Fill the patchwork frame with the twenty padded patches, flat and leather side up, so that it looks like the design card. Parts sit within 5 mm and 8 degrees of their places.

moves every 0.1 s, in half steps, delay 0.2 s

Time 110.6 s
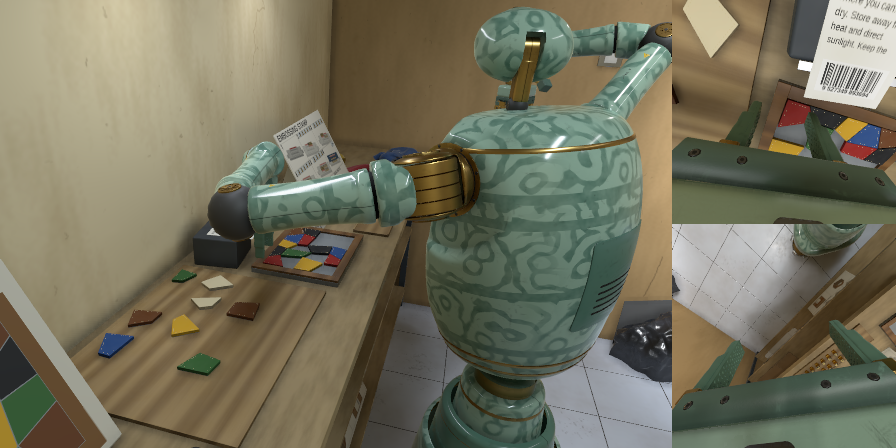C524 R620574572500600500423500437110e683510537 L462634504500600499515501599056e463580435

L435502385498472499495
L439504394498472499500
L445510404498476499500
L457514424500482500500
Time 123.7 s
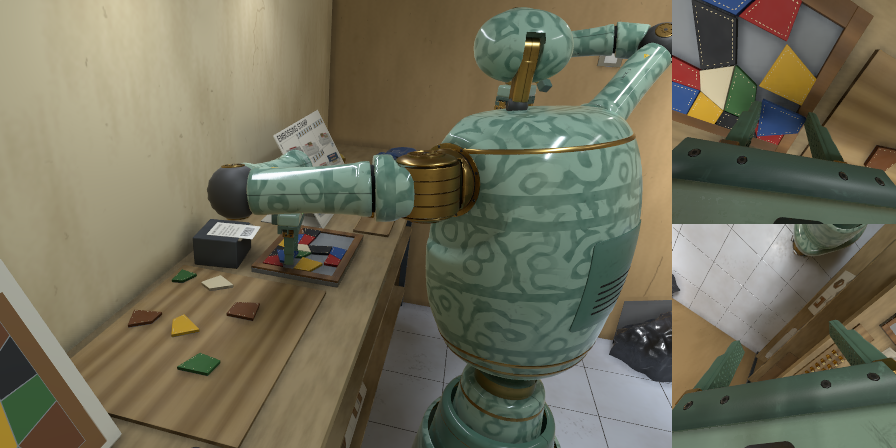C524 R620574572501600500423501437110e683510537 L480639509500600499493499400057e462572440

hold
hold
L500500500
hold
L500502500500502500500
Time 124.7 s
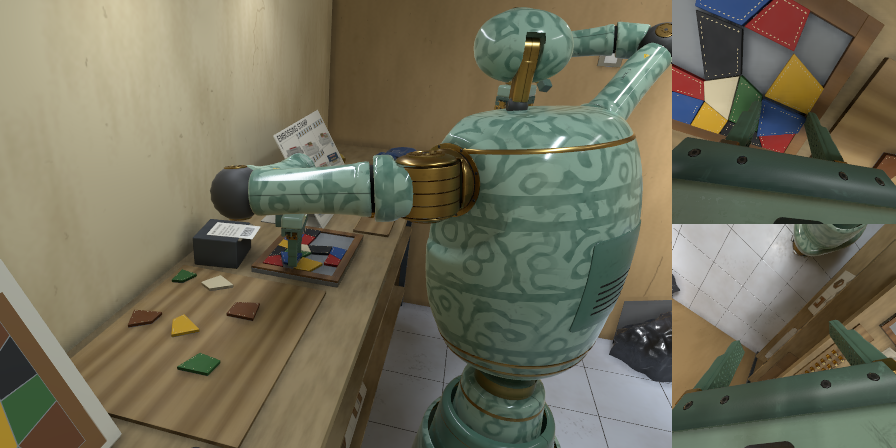C524 R620574572500600500423500437110e683510537 L481641511500600499493499400057e463574443

L501500498500500500508
hold
hold
L500500500
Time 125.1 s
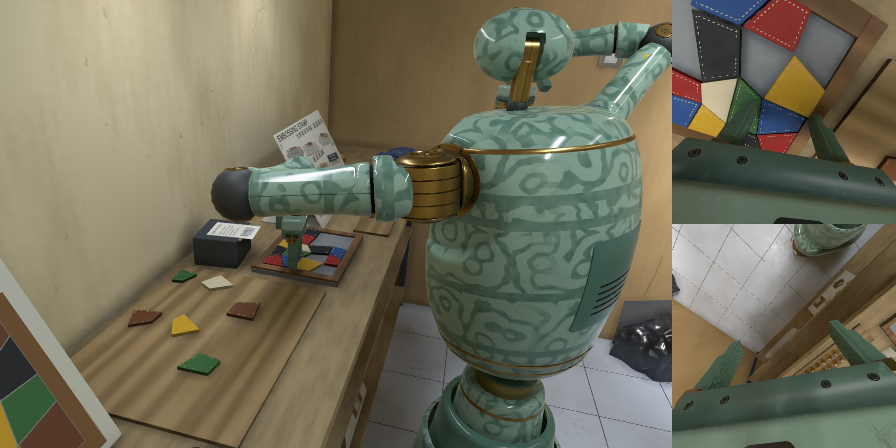C524 R620574572500600500423500437110e683510537 L481642511500600499493499400065e463574443

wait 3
L501488498
L500478496500502500500
L493472480500512500500
L486470458500526500500
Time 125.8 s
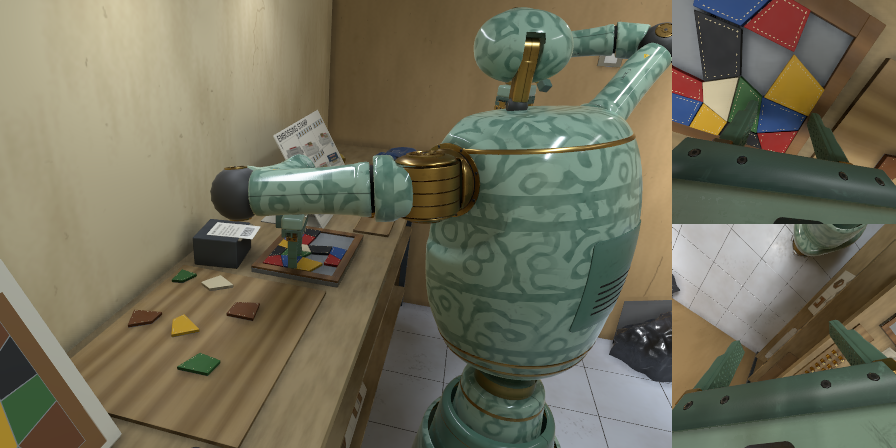C524 R620574572500600500423500437110e683510537 L481641511500600499492499400065e463574443

L474472429500544500500
L466480407500560500500
L461488391500570500500
L460494381500574500500
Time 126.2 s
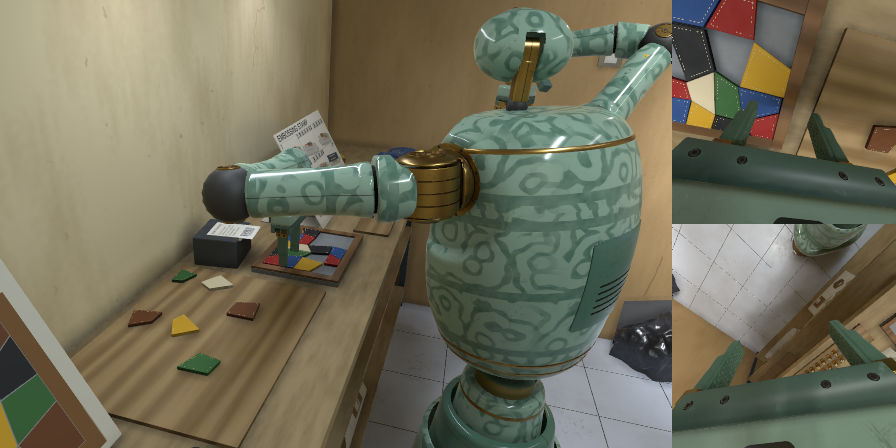C524 R620574572500600500423500437110e683510537 L477635500500600500469500405065e462571434

L456498374497578501500
L456500374497578501500
L457500377497578501500
L455500376498578499500
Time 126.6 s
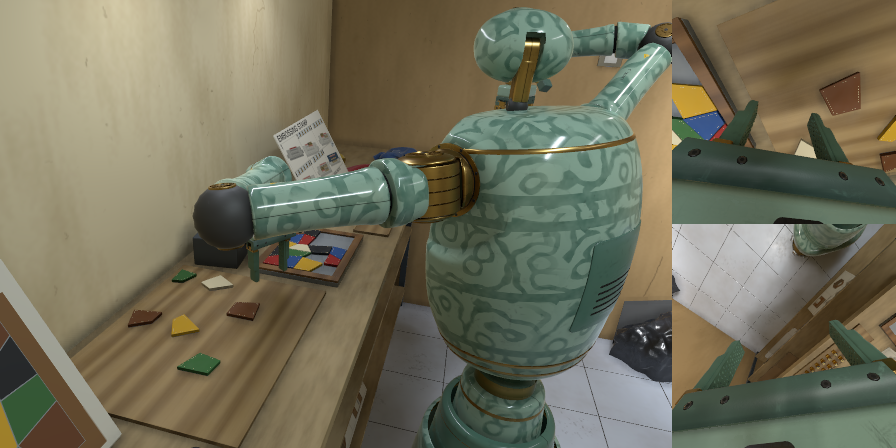C524 R620574572500600500423500437110e683510537 L469634476500600500425500434065e466570407

L456500379498578499500
L455500376499578502500
L457500377499578502500
L457502377497576501500e567484434
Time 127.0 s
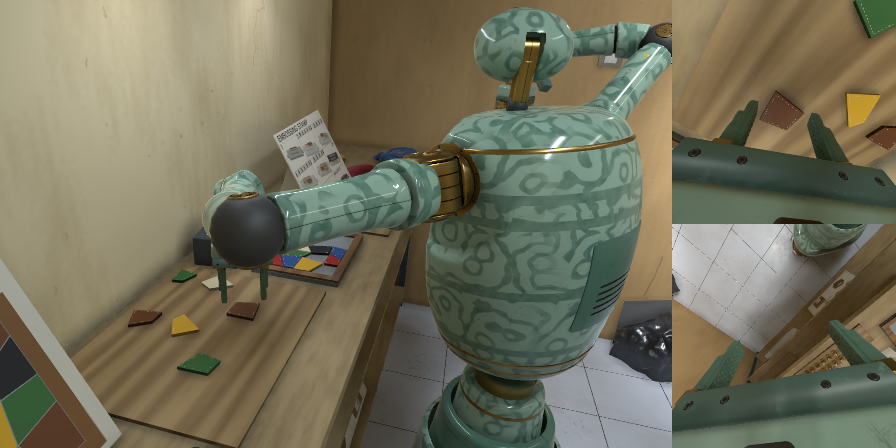C524 R620574572500600500423500437110e683510537 L460634450501600500401501485065e477564385

L460506385497572501500e561494446
L465510400499566502500
L472512421500552500500
L479514441498538499500
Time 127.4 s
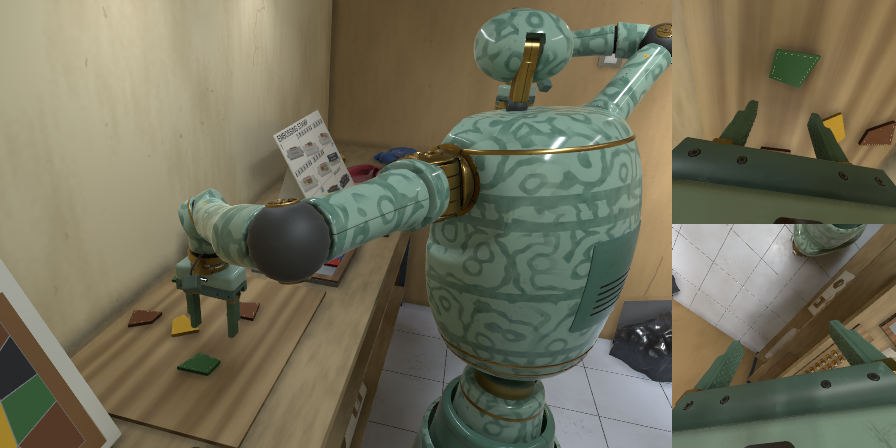C524 R620574572500600500423500437110e683511537 L452635426500600500407500537065e491560371

L486514463497524501500
L493510480499514502500
L498504492
hold
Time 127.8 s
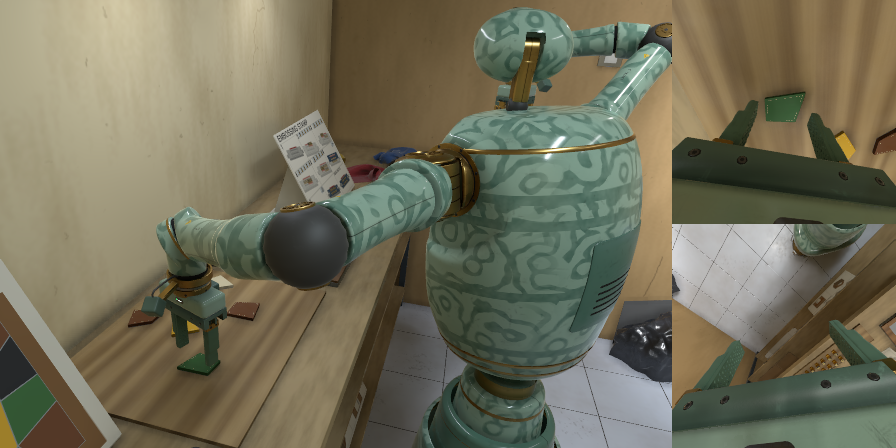C524 R620574572500600500423500437110e683510537 L448638415501600500419501558065e496560367

hold
L500512500
L502524501
L503528499
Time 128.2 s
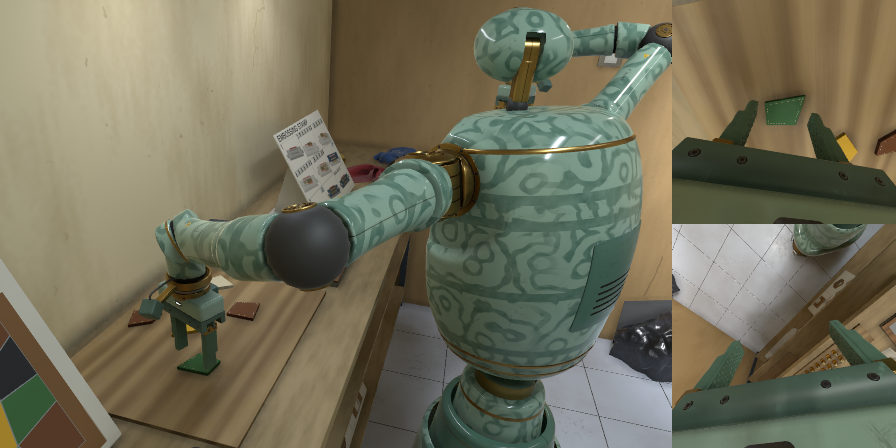C524 R620574572500600500423500437110e683510537 L448638414500600500420500560065e496560367

L501522498
L500514500
L500506500500500500495
hold
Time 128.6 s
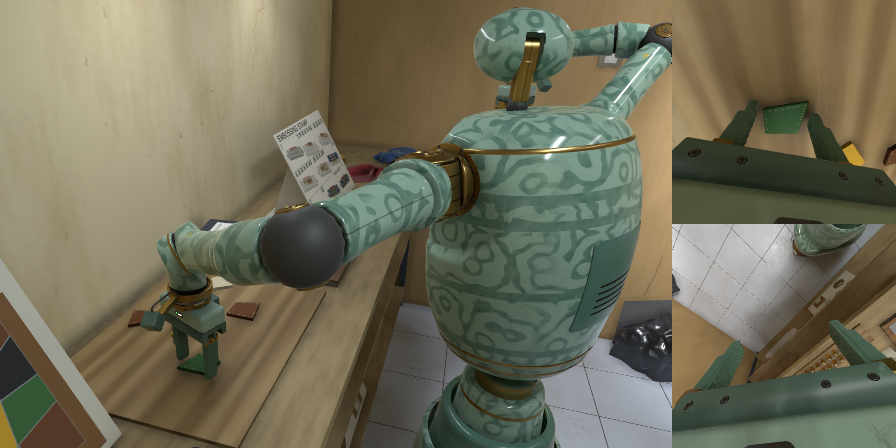C524 R620574572500600500423500437110e683510537 L448644414500600500420500560065e495560368

L500500500500500500495
hold
L500498500500500500495
hold
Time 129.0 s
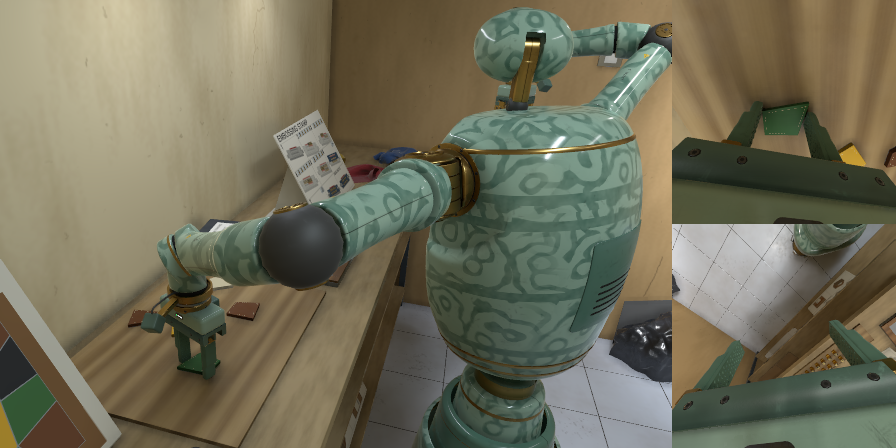C524 R620574572500600500423500437110e683510537 L448644414500600500420500560054e495560368

L501500498500500500495
hold
L500498500500500500495
L500488500e504506497
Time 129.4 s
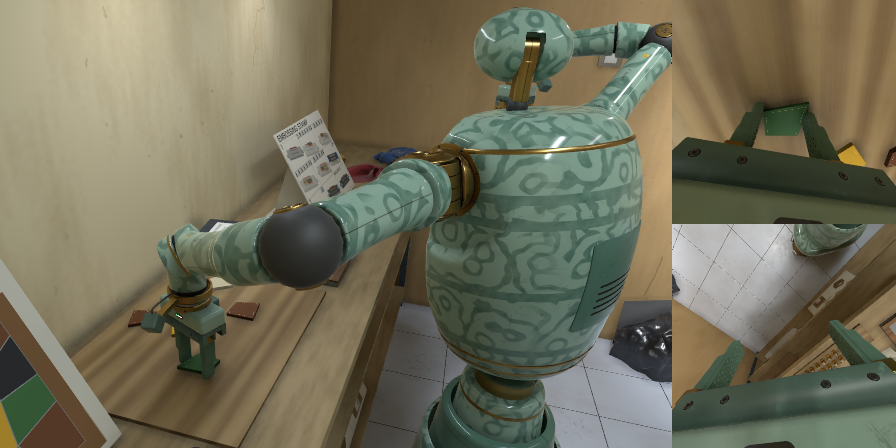C524 R620574572500600500423500437110e683510537 L448644414500600500420500560051e495560368

L503478504500498500500
L510470519500492500500
L517466541500484500500
L527470572500476500500
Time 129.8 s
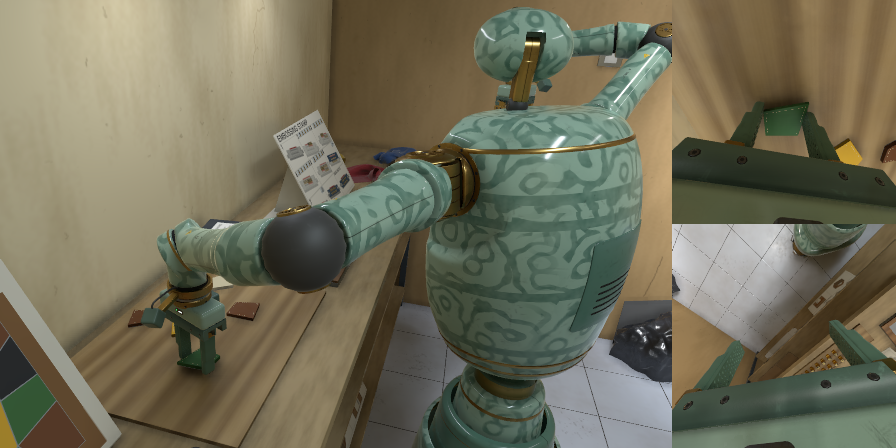C524 R620574572500600500423501437110e683510537 L448641415500600500419500558050e495561367

L537476595500468500500
L545484611500460500500
L547492619501456498500
L550498622501456498500
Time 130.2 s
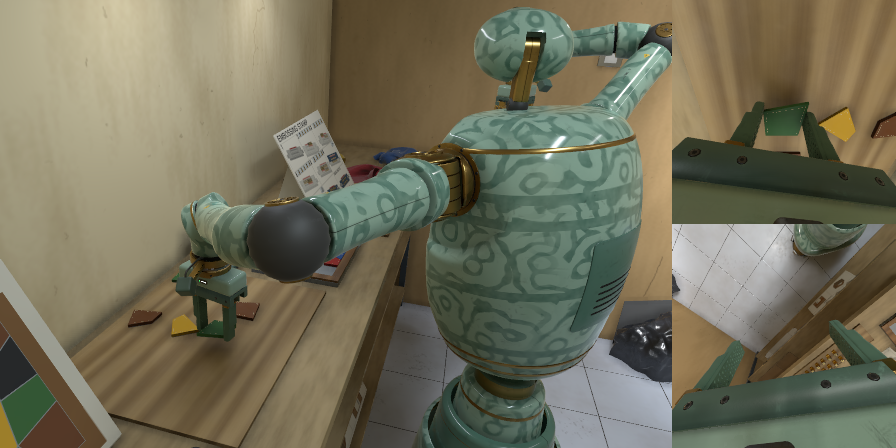C524 R620574572501600500423501437110e683510537 L455636431499600499409500542050e491560371

L550498622503456499500
L550498622503456499500
L550500622503454499500e438526603
L551500625501454498500
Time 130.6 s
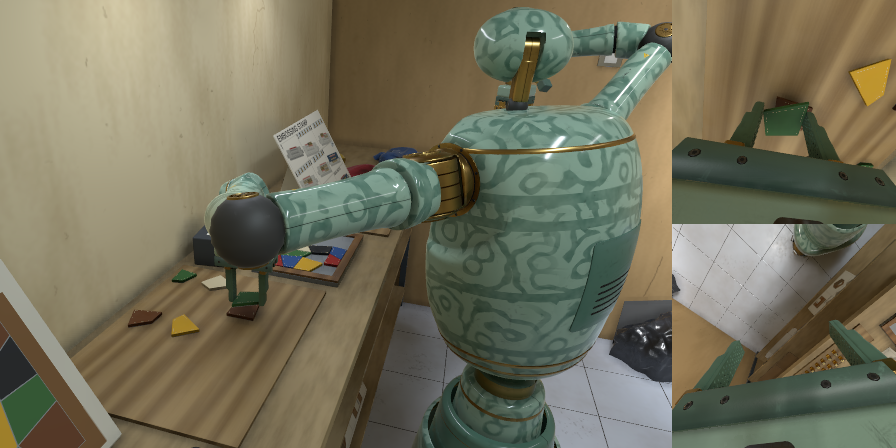C524 R620574572501600500423501437110e683510537 L464635456500600499401500511050e477564385

L549498624500454500500
L550498622500454500500
L550498622502456501500
L550498622503456499500
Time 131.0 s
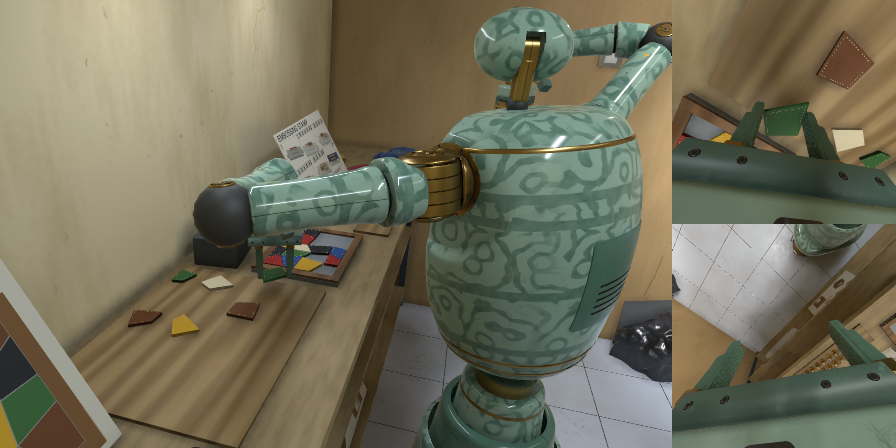C524 R620574572501600500423501437110e683510537 L474635482500600499402500479050e465569409

L550500622503454499500
L550500622502454501500
L549498624502454501500
L548498621503456499500
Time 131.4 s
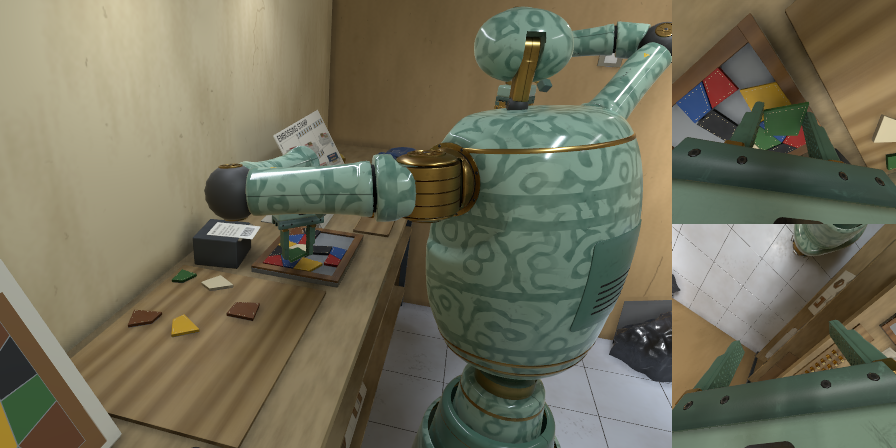C524 R620574572501600500423501437110e683510537 L485635508500600499414499449050e462571437

L548500621503456499500
L544506612502458501500
L539512600502462501500
L530516580502470501500
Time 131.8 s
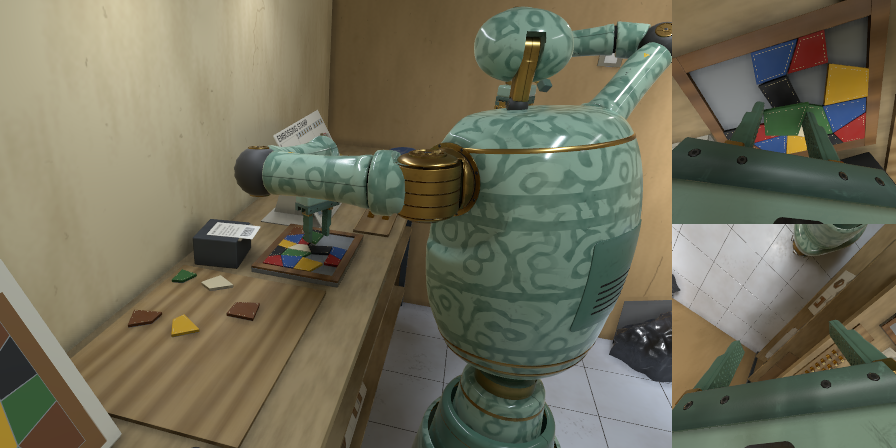C524 R620574572501600500423501437110e683510537 L495635533500600498434499425050e469571464

L522520557503478499500
L512516536504486500500
L504512518
L499506506502498501500
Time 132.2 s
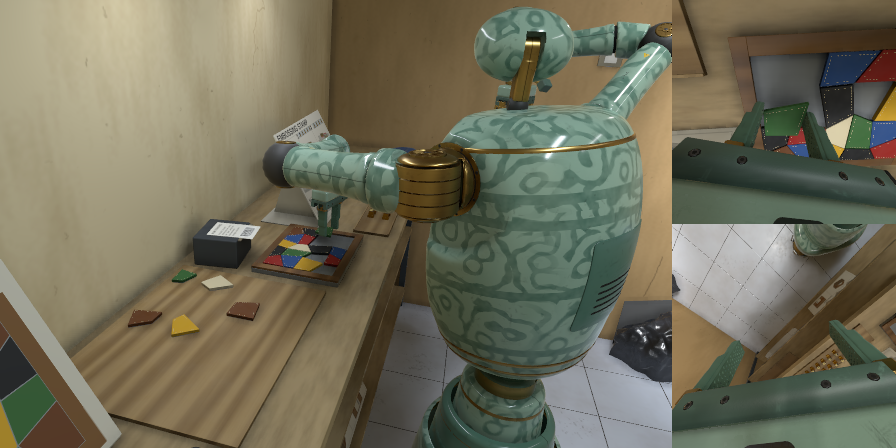C524 R620574572501600500423501437110e683510537 L501639548500600499450499413050e479572481

hold
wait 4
L498498499
hold
hold
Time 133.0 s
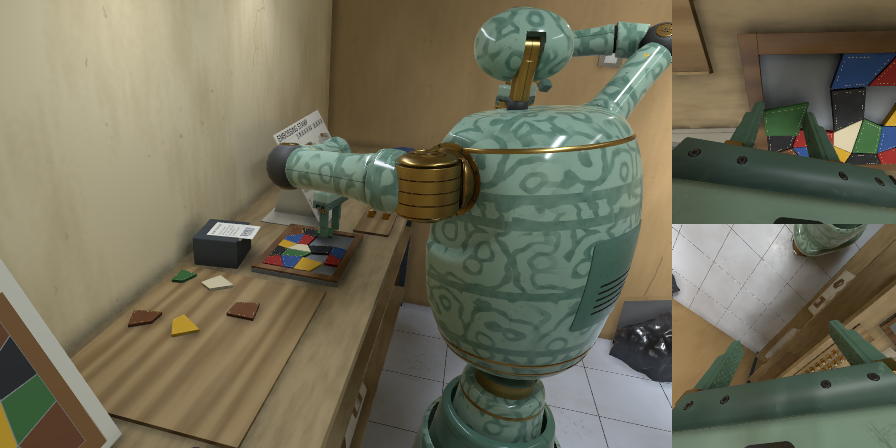C524 R620574572500600500423500437110e683510537 L501640550499600500451499413050e481573482

hold
L501502498
L504506497
L504510497
L501512498
L500508500
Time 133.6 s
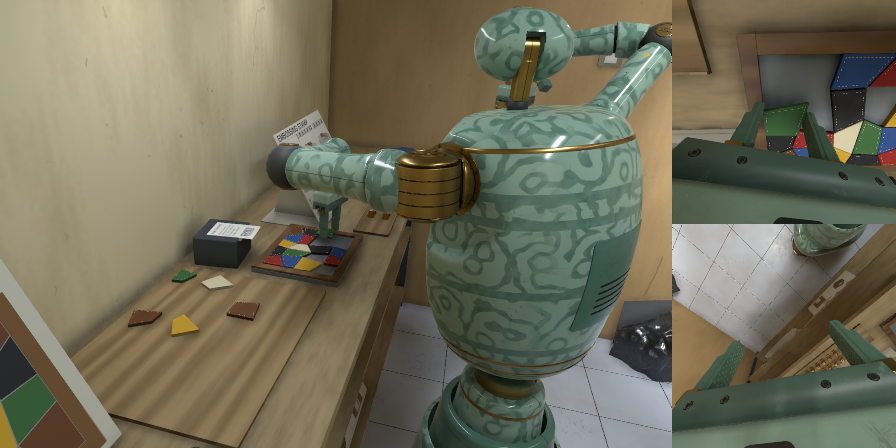C524 R620574572500600500423500437110e683510537 L501641550499600500452499413050e481573482

L500504500500500500510
L501500498500500500508
L501500498
hold
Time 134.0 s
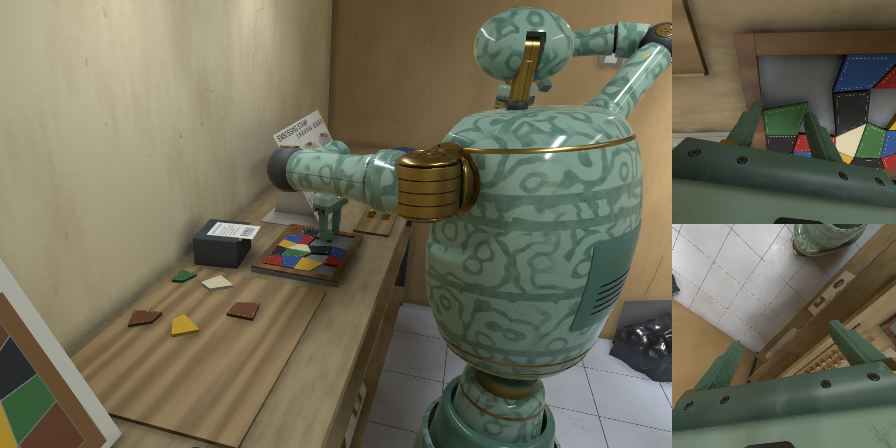C524 R620574572500600500423500437110e683510537 L501642550499600500451499413060e481574482

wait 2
L500488500
L497476496
L488468480500496500500
L474468459500490500500
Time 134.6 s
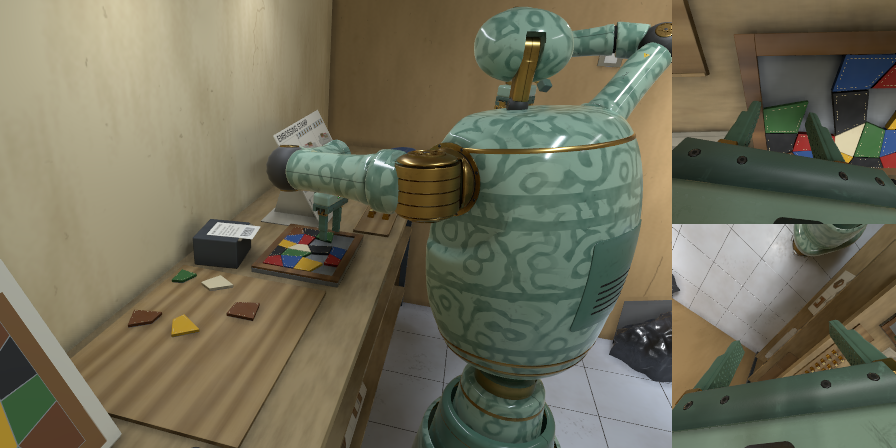C524 R620574572500600500423500437110e683510537 L501641550499600500451499413058e481574482

L456474433500482500500
L441478411500478500500
L430486394498474499500
L424492384498472499513
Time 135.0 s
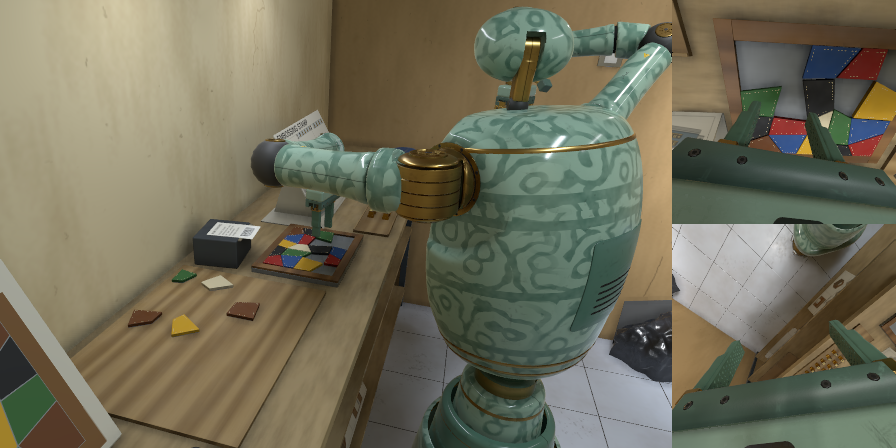C524 R620574572500600500423500437110e683510537 L495635540499600500459500409058e475570475

L421498380498470499500
L423500381498470499500
L423500381498470499500
L421500380498470499500
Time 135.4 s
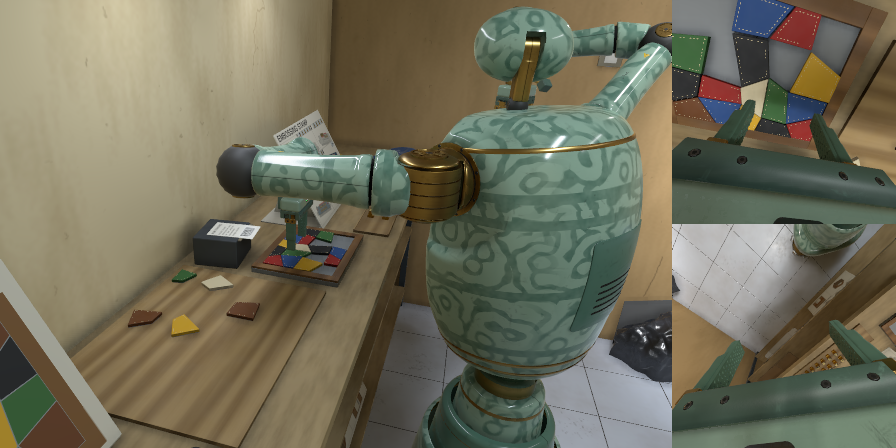C524 R620574572500600500423500437110e683510537 L479634516500600500478500402071e464566451

L421500380498470499500
L421500380497470501500
L421500380497470501500
L421500380499470502500
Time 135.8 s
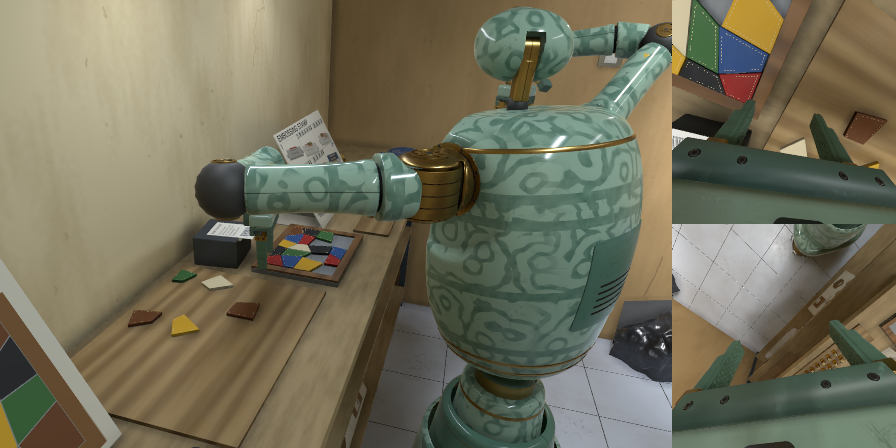C524 R620574572500600500423500437110e683510537 L464634492500600500500500400071e462566424

L423500381500470500500
L423502381498472499500
L430506390497474501500
L437510402497476501500
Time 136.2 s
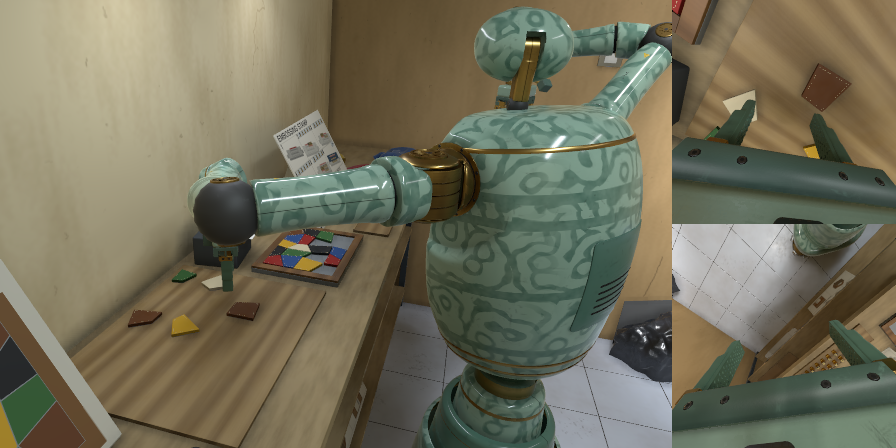C524 R620574572500600500423500437110e683510537 L448634467501600501521500402071e467565402

L450514423499480502500
L462516443500486500500
L478512465500492500500
L487510482
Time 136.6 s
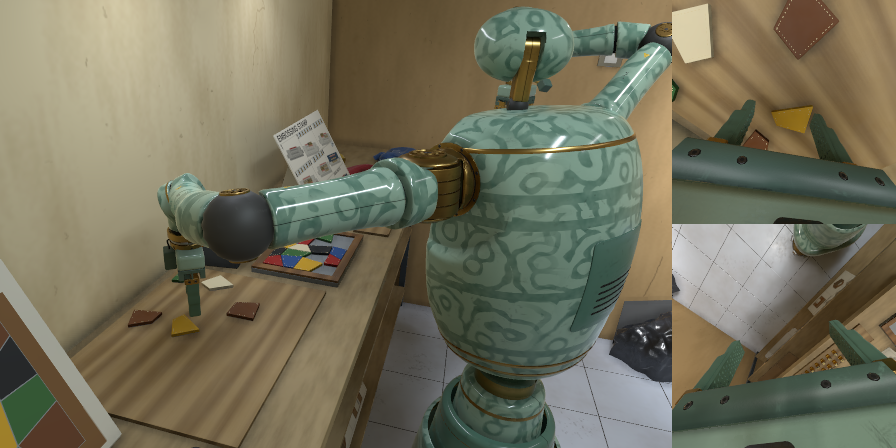C524 R620574572500600500423500437110e683510537 L436636449500600500536500407071e473565391

L495504493499498502500
L499500497
hold
hold
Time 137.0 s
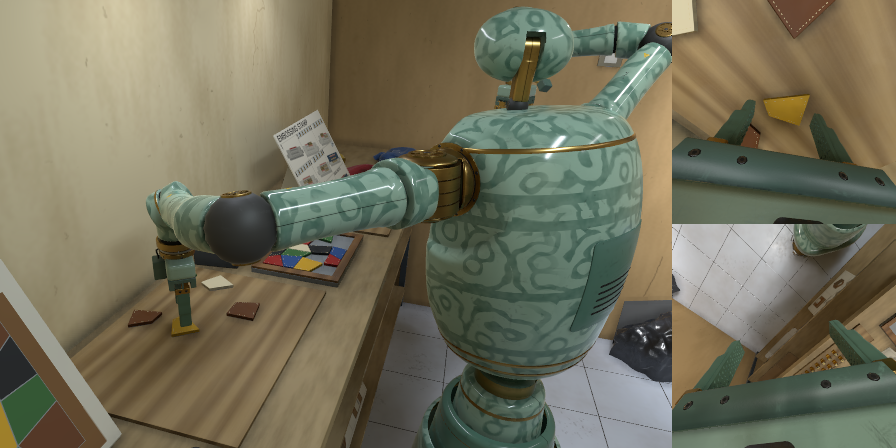C524 R620574572500600500423500437110e683510537 L434638445500600500539500408071e474565389

L500500500
hold
L502506501
L502518501
L502526501
L503526499
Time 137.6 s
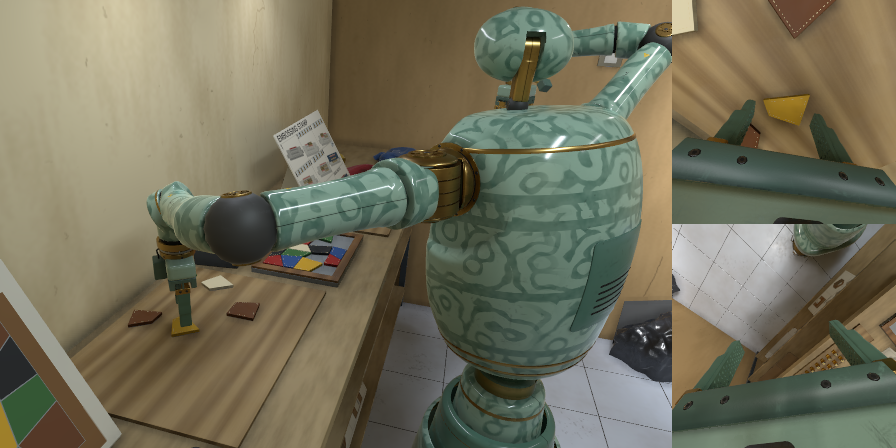C524 R620574572500600500423500437110e683510537 L434638445500600500539500408071e474565389

L501520498
L500510500
L500504500500500500495
hold
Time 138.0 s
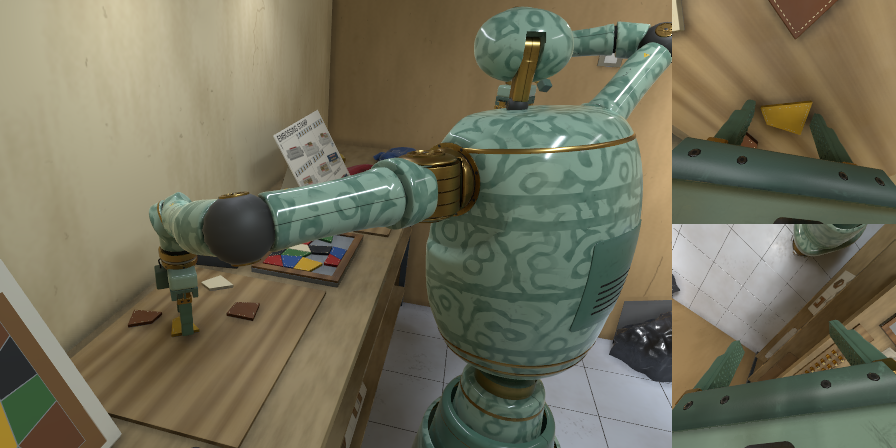C524 R620574572500600500423500437110e683510537 L434644445500600500539500408071e474566390

hold
L501498498500500500495
hold
L500498500500500500495
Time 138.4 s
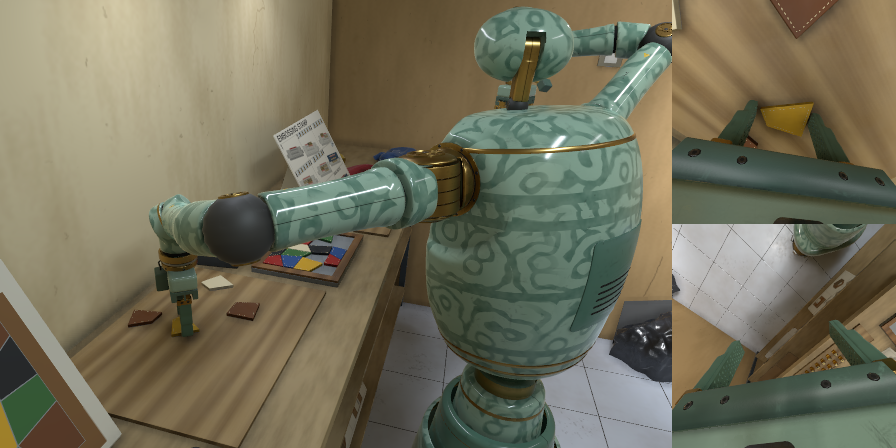C524 R620574572500600500423500437110e683510537 L434644445500600500539500408066e473566390

hold
hold
L502494501500500500495
L503484499
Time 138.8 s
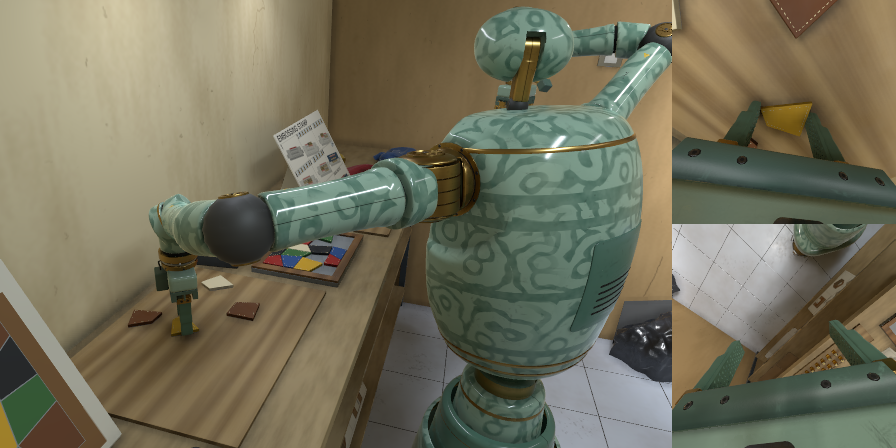C524 R620574572500600500423500437110e683510537 L434644445500600500539500408059e473566390

L507474508500506500500
L519466528500520500505
L537466554500538500500
L554472577498556499500
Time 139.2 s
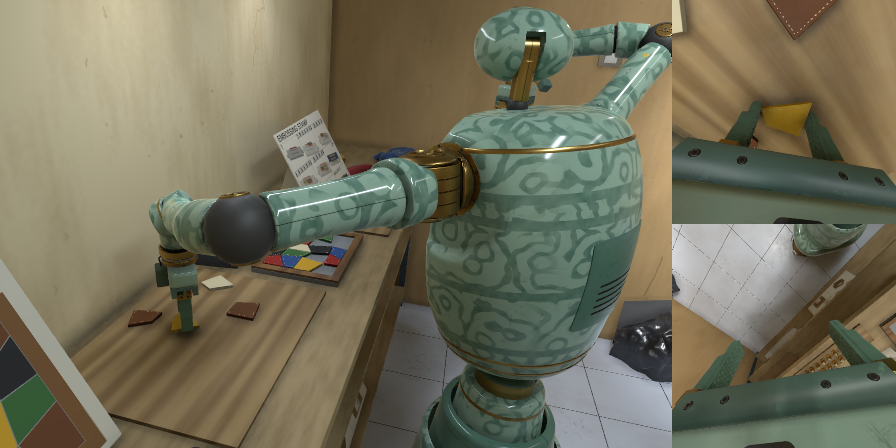C524 R620574572500600500423500437110e683510537 L435641446500600500538500407057e474566390

L568480598498572499500
L577488610500580500500e466498568
L581494616501584498500
L581496616501584498500
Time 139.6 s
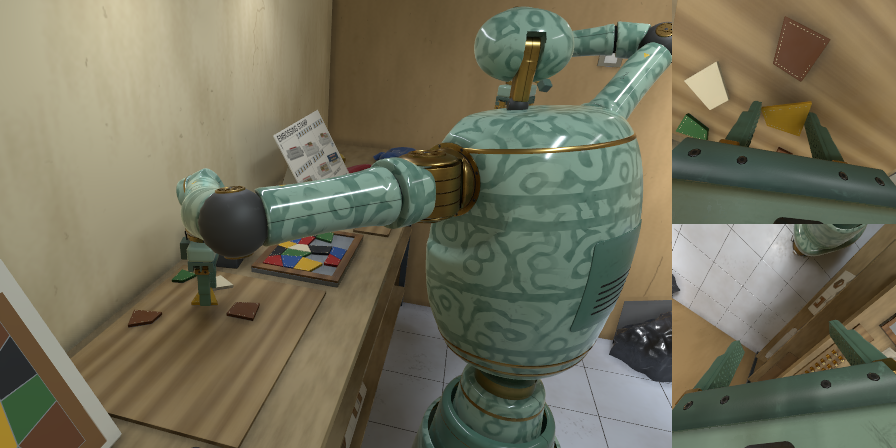C524 R620574572501600500423501437110e683510537 L444635461500600499501499400057e470566396

L583500615501584498500
L582500614501584498500
L581500616500584500500
L581500616502584501500
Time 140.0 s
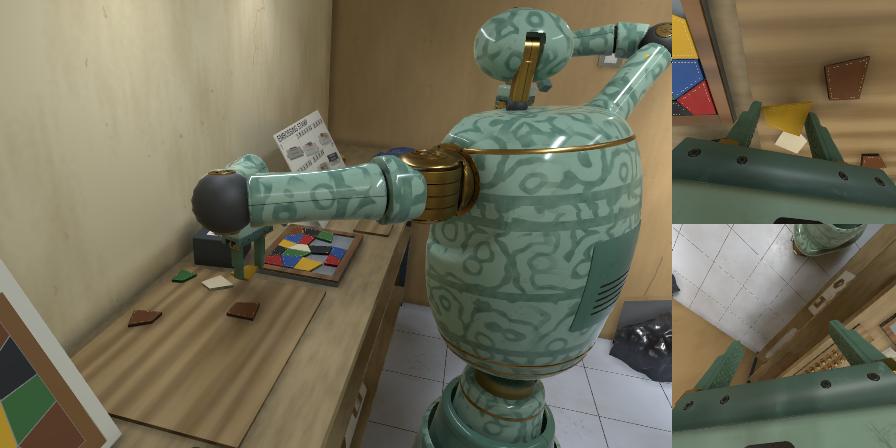C524 R620574572501600500423501437110e683510537 L461635485500600499443499418057e463566415

L582500617503584499500
L582498614501584498500
L577502610501580498500
L570508601502574501500
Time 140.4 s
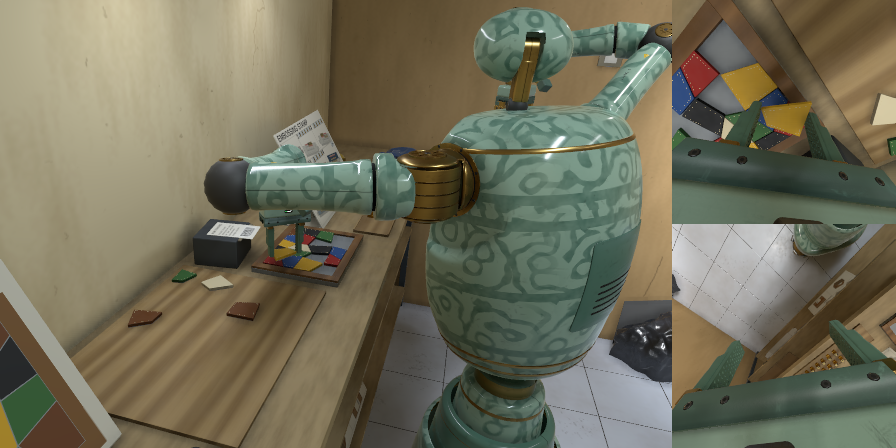C524 R620574572501600500423501437110e683510537 L478635509500600499406499466057e462569441

L558516586503562499500
L546518566503548499500
L529518543502532501500
L516514525502520501500
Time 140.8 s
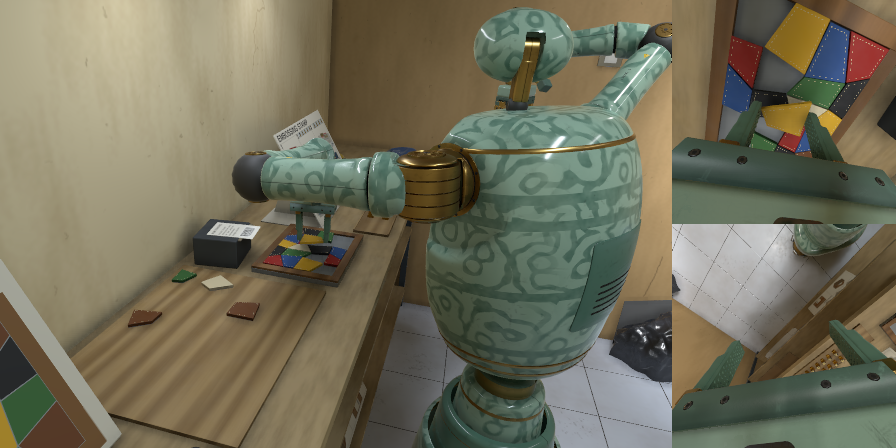C524 R620574572501600500423501437110e683510537 L492637531500600498402500519057e469573464

L506508510
L501504503502502501500
hold
hold
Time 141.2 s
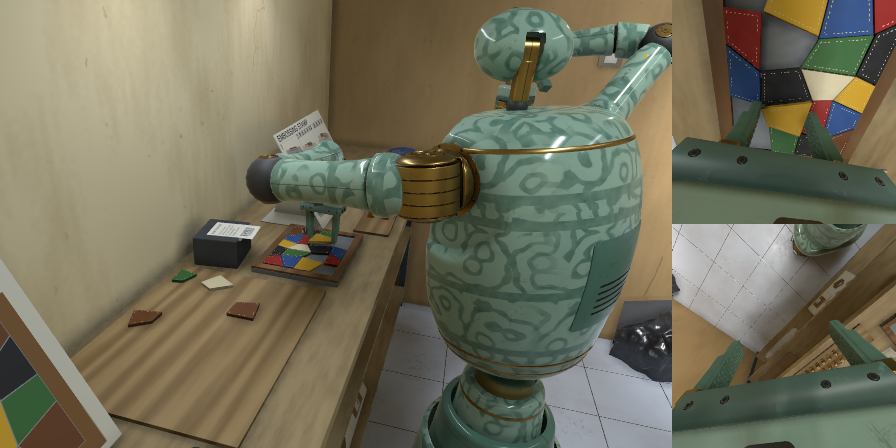C524 R620574572500600500423501437110e683510537 L497640537500600499406500535057e473576470

L500498500
L500500500
L500502500
L502506501
L502508501
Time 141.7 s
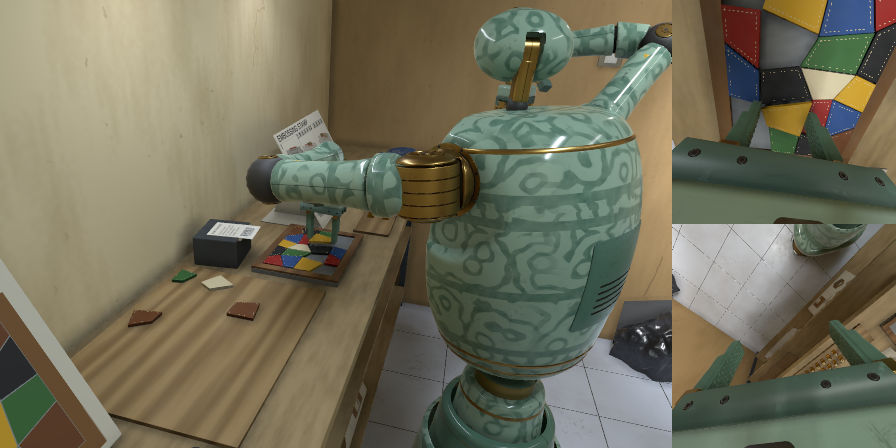C524 R620574572500600500423500437110e683510537 L496640537499600499406499535057e473577471

L500508500
L498506499
L500502500500500500510
L501500498500500500508
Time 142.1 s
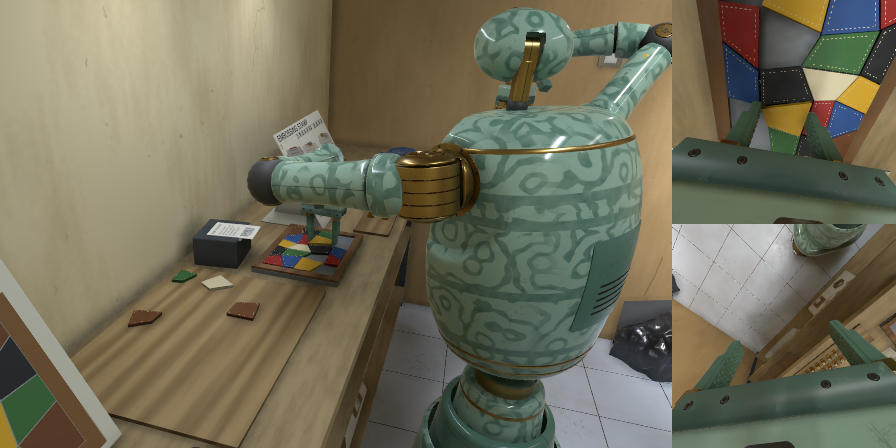C524 R620574572500600500423500437110e683510537 L497642538499600499406500535057e473578471

hold
hold
hold
hold
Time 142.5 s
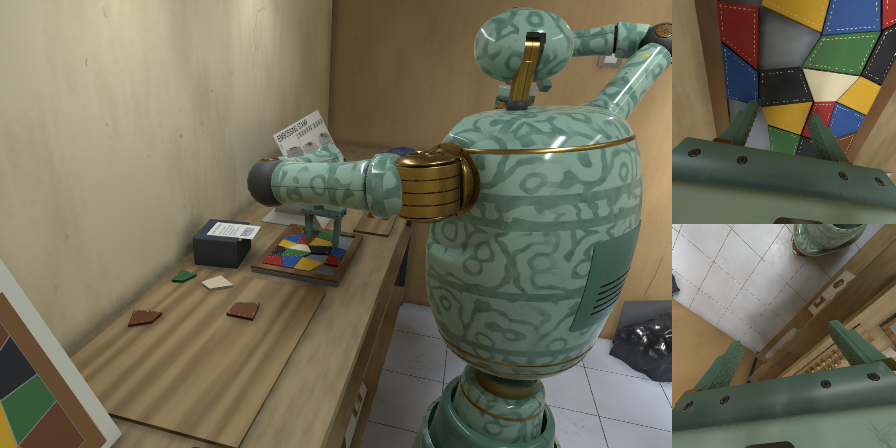C524 R620574572500600500423500437110e683510537 L497642537499600499406500535065e473578471

L500488500
L497478496
L485472485
L468470467500498500500
L444474445
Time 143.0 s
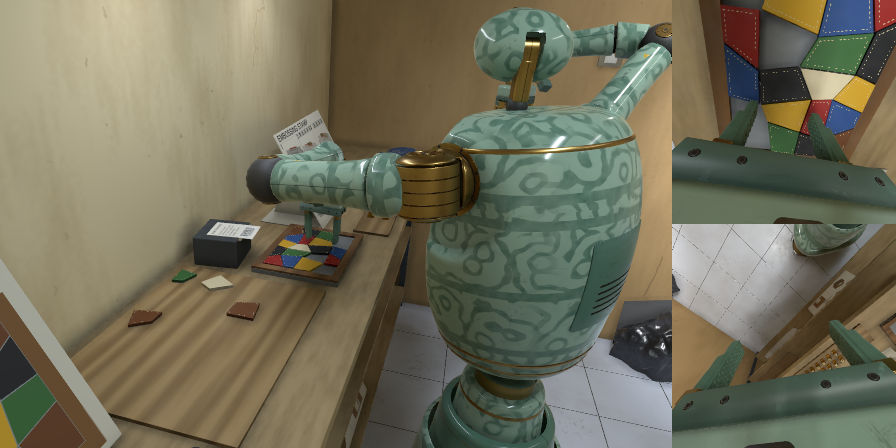C524 R620574572500600500423500437110e683510537 L496639537499600499406500535065e473577470

L426478426
L414486415500498500500
L408492410500496500503
L405500406
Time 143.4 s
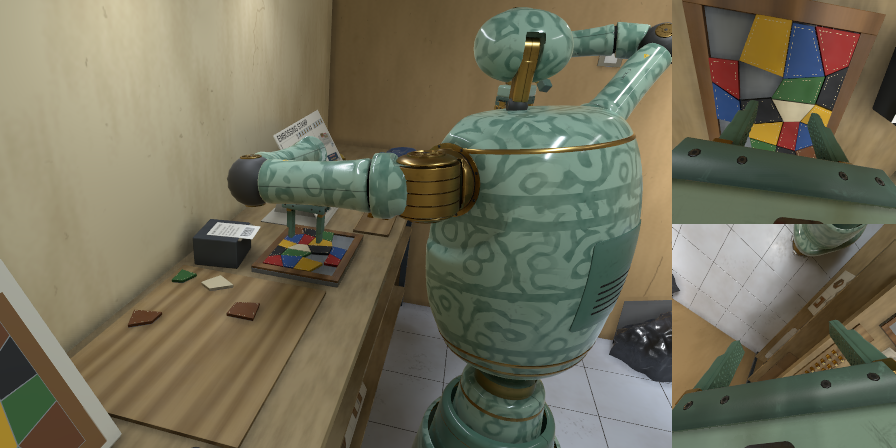C524 R620574572500600500423500437110e683510537 L484634525499600500406499534065e467573458

L404500405498498499500
L404500405498498499500
L405500406498496499500
L395502400499494502500
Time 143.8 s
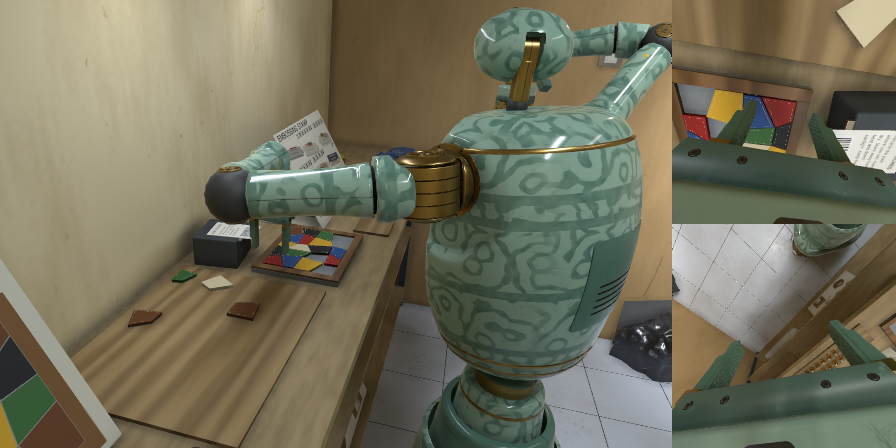C524 R620574572500600500423500437110e683510537 L465634505501600500406501533066e462572436

L402502404
L404500403499496502500
L405498406
L405500406
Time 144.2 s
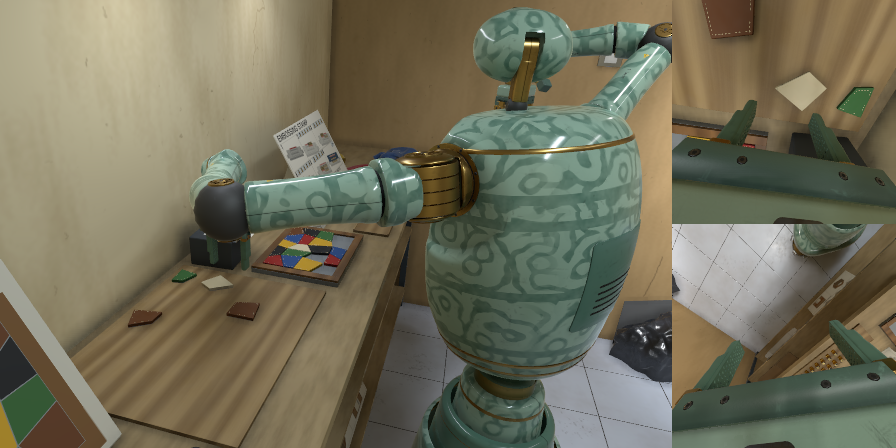C524 R620574572500600500423500436110e683510537 L444634485501600500405501531068e463572418

L405502406499498502500
L415506413499496502500e505492478
L422508422
L439512440
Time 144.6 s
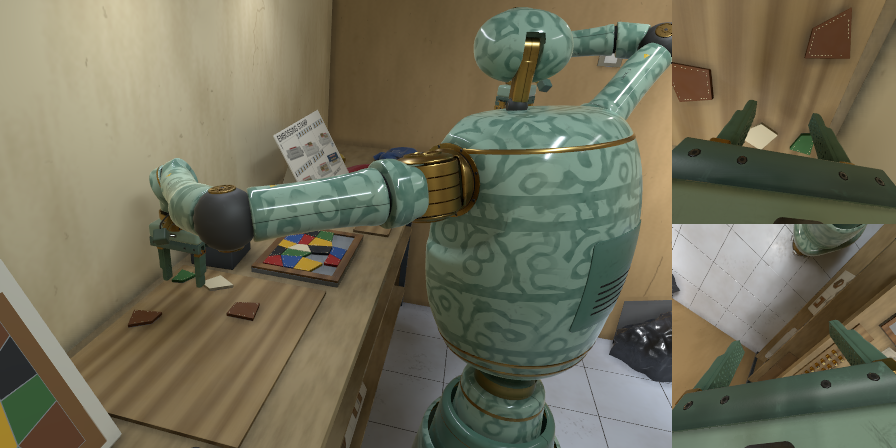C524 R620574572500600500423500437110e683510537 L425634466500600500404500529068e465571408

L454516455499498502500
L471514473
L485508485
L496504495500500500500
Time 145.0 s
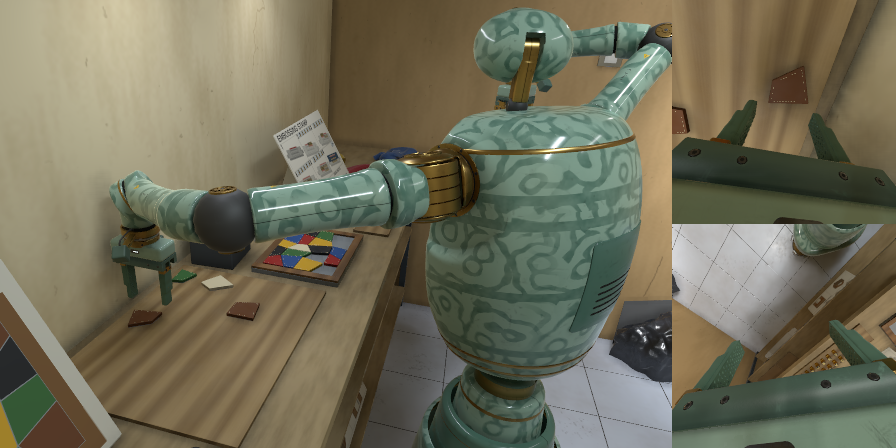C524 R620574572500600500423500437110e683511537 L413637454500600500404501527068e466570406

hold
hold
L500498500
L500500500
L500512500
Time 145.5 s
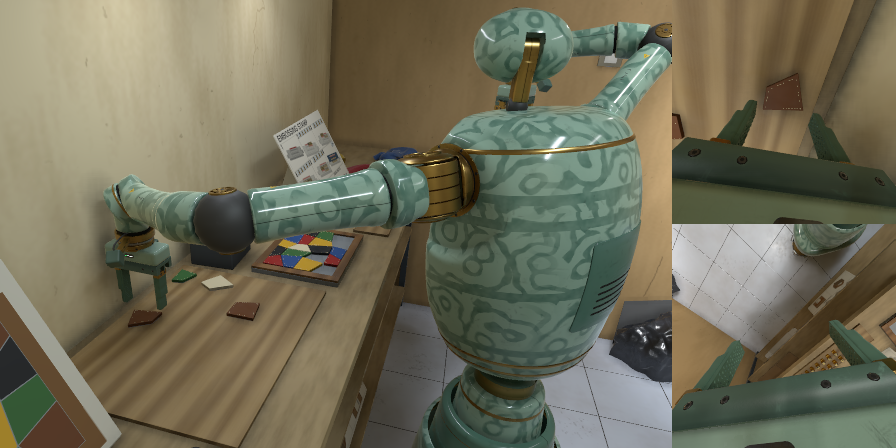C524 R620574572500600500423500437110e683511537 L412638453501600500404501527068e466571407

L501524498
L501526498
L501522498
L500514500
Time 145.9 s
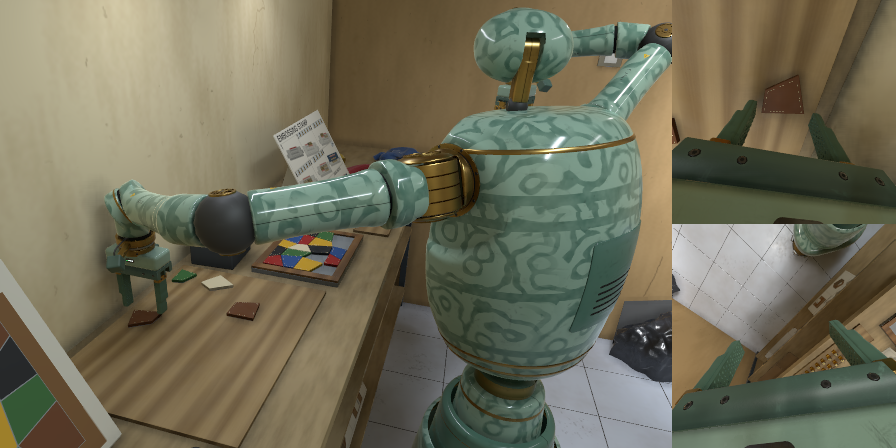C524 R620574572500600500423500437110e683511537 L412641452501600500404501527068e466572407

L500506500500500500495
hold
L502500501500500500495
hold
